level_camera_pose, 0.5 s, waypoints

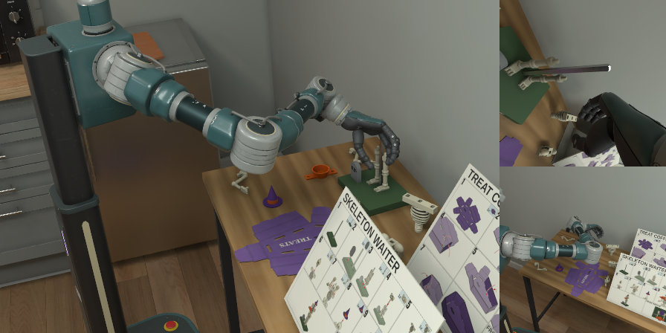R 242 921 1512, 20 73 -65, 97 -4 25, 33, tips 16 24 124, 21 70 125, 4 73 126, -12 74 122, -28 76 109. Base. Camera 1903, -4 51 86, 100 8 0
R561730628520573435597496525033t500500500i500500500m500500500r500500500l500500500 B500500500

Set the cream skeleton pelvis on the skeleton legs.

R560757595529584455584500554037t500496501i500502500
